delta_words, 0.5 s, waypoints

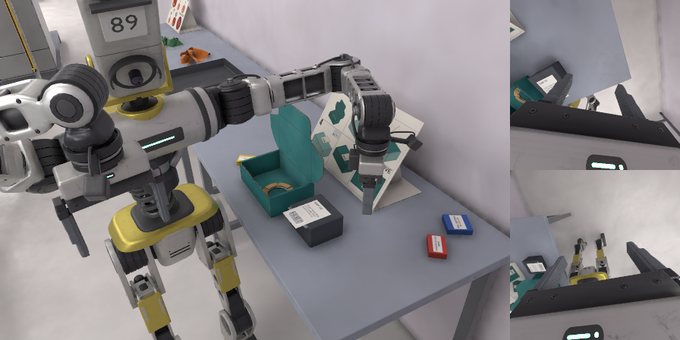R -222 381 430, 0 100 0, -85 0 -53, 110. L 203 572 699, -1 100 -4, -24 -4 -97, 79. Base. Camera 830, -5 56 82, 100 8 0

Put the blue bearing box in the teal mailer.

R right 0 L right 138 down 63 away 67 tipnear 3 ccw 1 tipright 4 open 12
